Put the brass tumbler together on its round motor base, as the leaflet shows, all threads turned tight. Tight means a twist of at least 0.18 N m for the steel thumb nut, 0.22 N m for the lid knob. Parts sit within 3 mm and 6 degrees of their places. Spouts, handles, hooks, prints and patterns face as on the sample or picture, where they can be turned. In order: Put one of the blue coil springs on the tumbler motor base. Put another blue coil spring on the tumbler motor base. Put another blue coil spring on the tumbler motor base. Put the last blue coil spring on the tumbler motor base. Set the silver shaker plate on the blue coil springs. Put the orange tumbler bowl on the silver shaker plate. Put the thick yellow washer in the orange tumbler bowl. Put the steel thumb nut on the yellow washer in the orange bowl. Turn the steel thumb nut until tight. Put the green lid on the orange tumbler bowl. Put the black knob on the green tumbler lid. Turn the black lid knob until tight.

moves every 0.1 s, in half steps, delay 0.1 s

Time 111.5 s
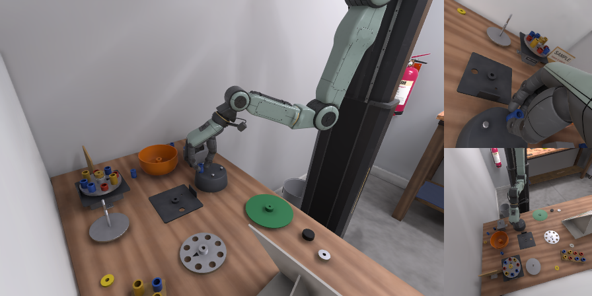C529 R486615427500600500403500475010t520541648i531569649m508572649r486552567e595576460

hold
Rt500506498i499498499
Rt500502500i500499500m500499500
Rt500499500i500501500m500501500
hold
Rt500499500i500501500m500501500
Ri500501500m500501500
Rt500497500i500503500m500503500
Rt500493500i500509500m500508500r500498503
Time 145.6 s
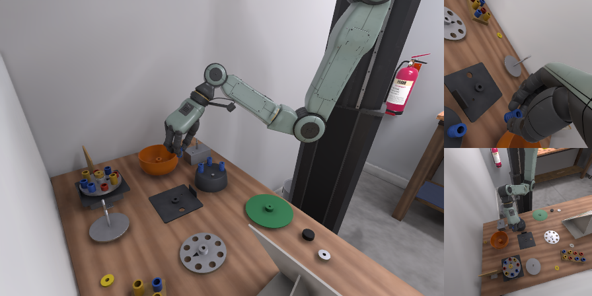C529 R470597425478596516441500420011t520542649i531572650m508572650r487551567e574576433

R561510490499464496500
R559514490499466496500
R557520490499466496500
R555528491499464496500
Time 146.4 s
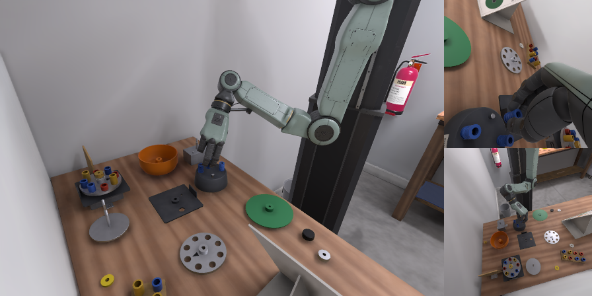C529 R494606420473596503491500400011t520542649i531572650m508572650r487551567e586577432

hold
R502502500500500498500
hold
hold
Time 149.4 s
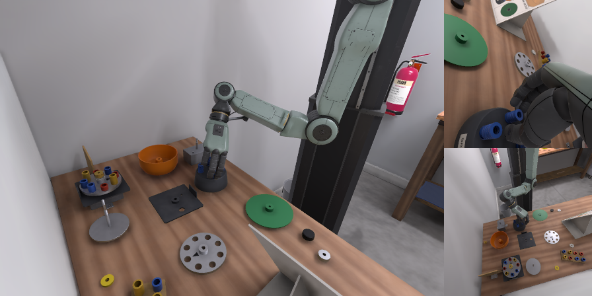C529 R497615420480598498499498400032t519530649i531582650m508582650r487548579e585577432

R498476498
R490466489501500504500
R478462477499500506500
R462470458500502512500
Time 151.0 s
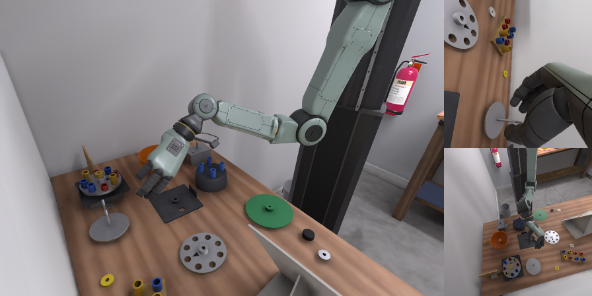C529 R450603380434575505492500400032t519530649i531582650m508582650r487548579e569574425

R431554465502502524500
R451568472501502518500
R468574481502502512500
R482558489
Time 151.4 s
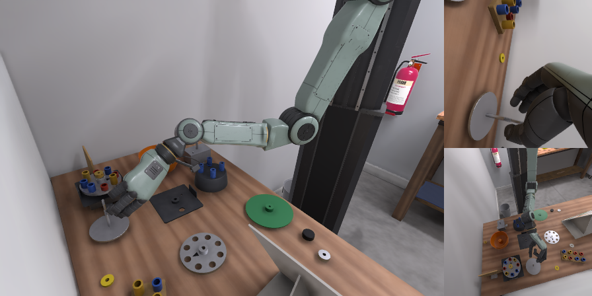C529 R434615372423563508490500401032t519530649i531582650m508582650r487548579e560571421

R491538495
R498518498
hold
hold
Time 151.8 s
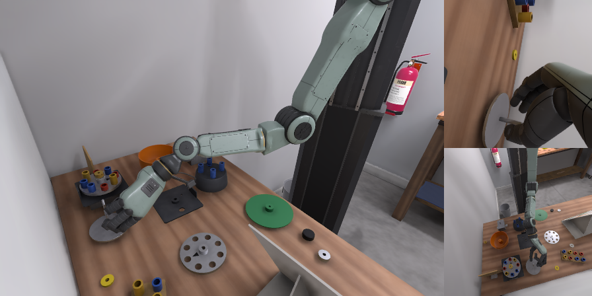C529 R432622371422562508490500401032t519530649i531582650m508582650r487548579e558571420

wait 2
Rt500496501i499506502m499496497
Rt499483502i496521503m498481483
Rt500469501i492534501m499474464
Rt501467499i493532498m500477451
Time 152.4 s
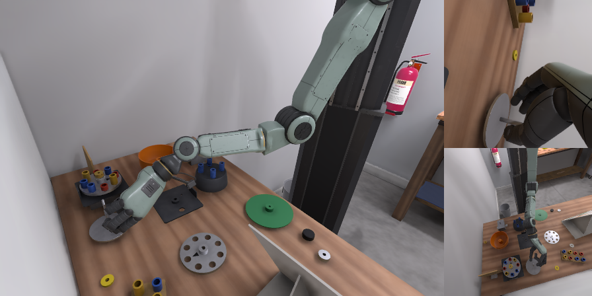C529 R432622371422562508490500401042t519521651i529595653m507569640r487548579e558571420

Rt501472496i493523495m502489459
Rt500484497i495511497m501496480
Rm501499493
Rm500500496
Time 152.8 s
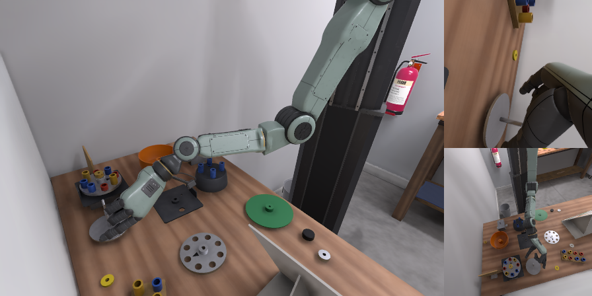C529 R432622371422562508490500401080t519488648i520624649m508552594r487548579e558571420

Rm500501496
R496506501
R490516502
R482526501
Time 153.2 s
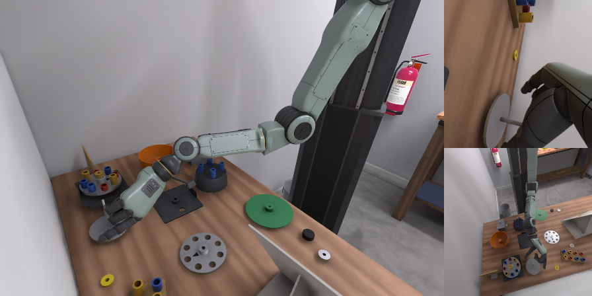C529 R431623371422562508490500401082t519487648i519625648m508552590r487548579e557570420

R476536502
R476534502
R486526500
R494512501
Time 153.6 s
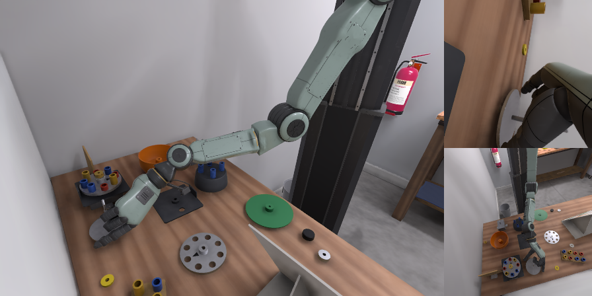C529 R427629372422562508490500401082t519487648i519625648m508552590r487548579e551568419

R500504500
hold
hold
hold
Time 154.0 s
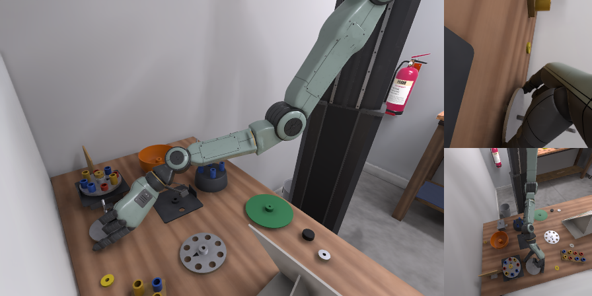C529 R426631371422562508490500401082t519487648i519625648m508552590r487548579e550567419

Rt500502501i500492502
Rt500504501i500489502
Rt500504501
Rt500505501i500495500
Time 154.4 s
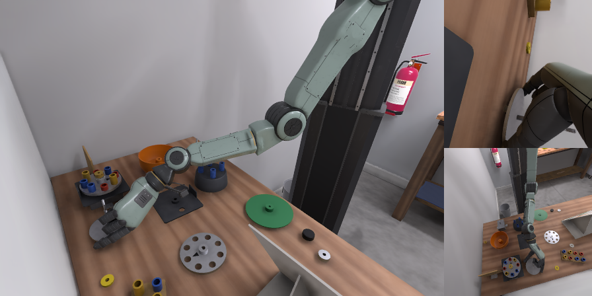C529 R426631371422562508490500401074t519490648i520615650m508552590r487548579e550567419

Ri500502500
Rt501501500
Rt501503501i500493501m500500499
Rt501511503i501483502m500500496r500500497
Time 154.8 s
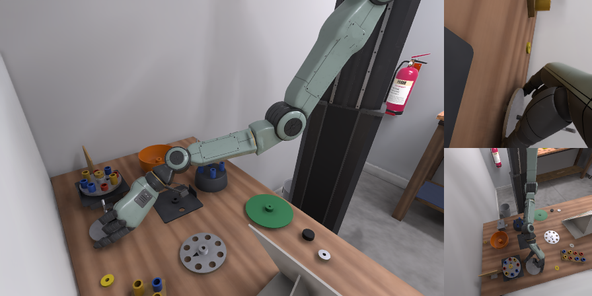C529 R426631371422562508490500401072t519493649i519617650m508552590r487548579e550567419

Rt500519503i501476501r500500496
Ri501481501m500500496
R500496502t501521503i501481500m500500496r500500497
R502486502i501481501m500500496r500500497
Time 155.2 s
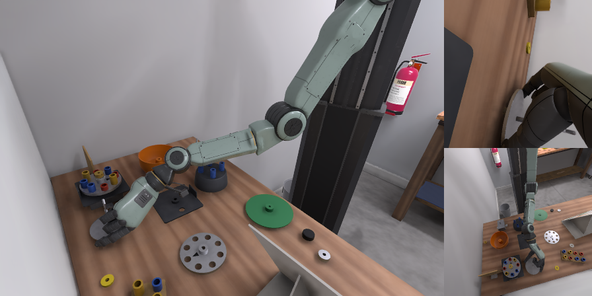C529 R426631371422562508490500401069t519494649i520611651m508553585r487548576e550567419

R511472502m500500496r500500497
R532458509i501480501m500500496r500501497
R554456519t501512500i501487499m500500496r500501497
R569454525t500516496i501483496m500500497r500501497
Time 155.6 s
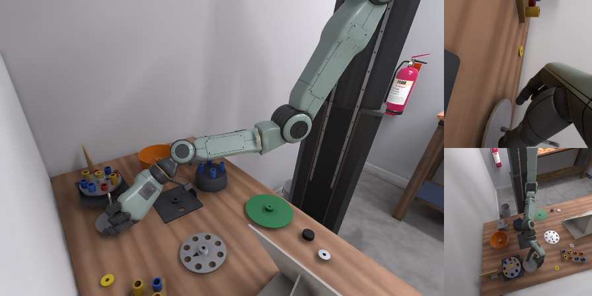C529 R431624373422562508490500401040t520513652i521592651m508553580r487549572e555570420

R571462525t499480497i499494499m500500510r500499508
R543480515t499479497i499495500
Rt500482498i499499501
R498502500500500500500t500496498i500496500r500500503
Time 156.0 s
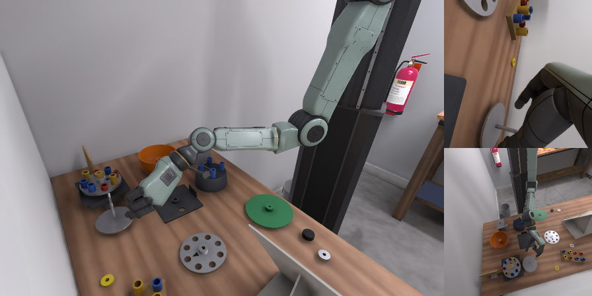C529 R442617377422562508490500401048t519501650i520583650m508552588r487548578e570575424

Rt500503500i500494500
Rt500505500
Rt500507500i500495500
Ri501494500
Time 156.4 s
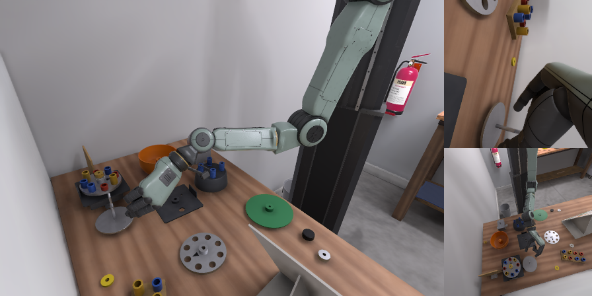C529 R442618377422562508490500400042t519504649i520577650m508553589r487548580e570575424

Rt500506500i501494500
Rt500513500i499514500
R500498500t500509500i498523500
R500494500t500502500i498525499
